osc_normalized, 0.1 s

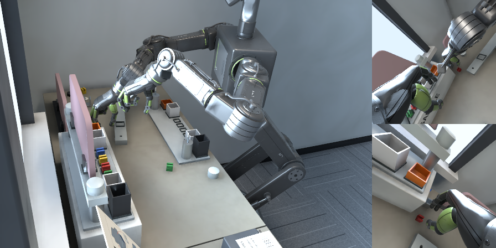R 543 133 118, 0 -1 -100, 98 18 0, 30, tips 15 24 124, 23 69 125, 6 70 125, -10 40 66, -22 39 60. L 429 261 263, 0 1 -100, -97 25 0, 49, tips 15 -15 124, 24 -79 125, 6 -79 125, -10 -40 66, -21 -39 59. Base. Camera 450 1314 879, -15 -83 -53, -99 12 10

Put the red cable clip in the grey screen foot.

[0.010, -0.005, -0.112, 0.000, 0.000, 0.000, 0.37, 0.000, 0.000, 0.000, 0.000, 0.000, 0.000, 0.000, 0.000, 0.000, 0.000, 0.000, 0.000, 0.000, 0.000, 0.000, 0.000, 0.000, 0.000, 0.000, 0.000, 0.000, -0.02, 0.000, 0.000, 0.000, 0.000, 0.000, 0.000, 0.000, 0.000, 0.000, 0.000, 0.000, 0.000, 0.000, 0.000, 0.000, 0.000, 0.000, 0.000]
